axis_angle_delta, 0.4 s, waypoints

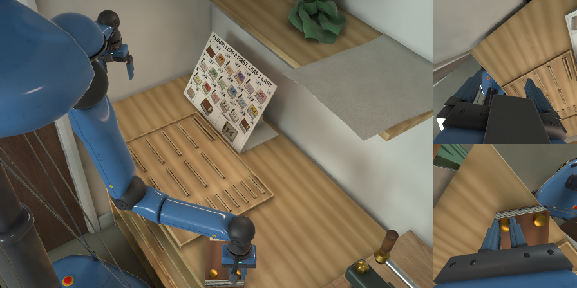R 131 -597 867, 0 0 -100, -44 90 0, 23. L 596 125 1026, 0 0 -100, 26 -96 0, 94. Base. Camera -533 -853 2136, 63 31 -72, 45 -89 1

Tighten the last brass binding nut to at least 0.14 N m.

right position: 0.0 0.0 0.0; rotation: 0.00 0.00 -1.00 51.3; gripper: 1.5
left position: 0.0 0.0 0.0
base: 0.0 0.0 0.0
